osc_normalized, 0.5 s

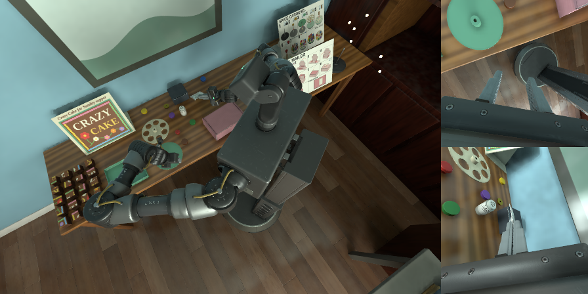R 544 -250 204, 92 23 -33, 38 -19 91, 0. L 416 187 246, 0 -26 -97, -87 -48 13, 45. Base. Camera -24 345 1219, 25 -32 -91, -86 -51 -6

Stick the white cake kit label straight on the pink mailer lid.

[-0.599, -0.016, -0.047, -0.001, -0.005, 0.033, 0.99, 0.000, 0.000, 0.000, 0.000, 0.000, 0.000, 0.19, 0.000, 0.000, 0.000]
